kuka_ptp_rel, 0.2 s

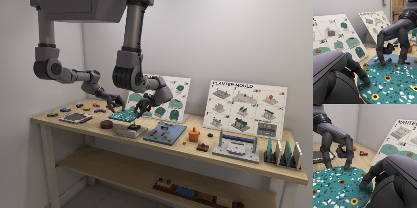R joints -14 -5 95 53 -66 -50, 314 -57 105, -17 51 -84, 77 61 21, 22, tips 15 21 124, 23 72 126, 5 44 74, -11 40 66, -27 38 59. L joints -14 -3 95 55 -66 -49, 314 67 105, -17 -51 -84, -77 60 -21, 21, tips 14 -21 124, 23 -71 125, 5 -43 74, -11 -40 66, -27 -38 59. Torso joints 790. Base. Camera -718 -616 511, 88 38 -28, 40 -92 2

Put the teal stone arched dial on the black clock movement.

R: PTP_REL {A1 0.09, A2 -0.34, A3 -0.16, A4 -0.18, A5 0.02, A6 -0.10}
R: GRIP(6.7)
R: SET_index({index_x -0.1, index_y -0.9, index_z -0.7})
L: PTP_REL {A1 0.02, A2 0.34, A3 0.10, A4 0.18, A5 -0.02, A6 0.12}
L: GRIP(5.7)
SET_base({forward 2.9, left -34.4, turn_left 0.01})
